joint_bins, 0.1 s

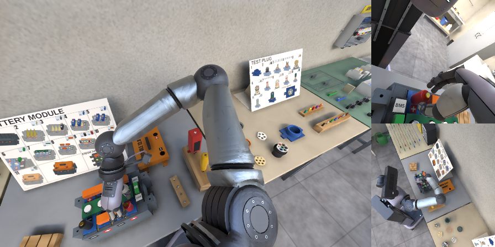R joints 118 44 56 124 -42 -53 -72, 311 -22 154, -2 -3 -100, -57 82 -1, 30, tips 13 18 104, 20 61 105, 5 61 105, -9 34 55. Torso joints 823. Base. Head -48 49. Camera 103 -60 644, 44 -49 -75, -75 -66 0

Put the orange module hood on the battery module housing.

133 138 124 125 127 125 131 96 128 128 128 128 128 128 128 128 128 128 128 128 128 128 128 128 128 128
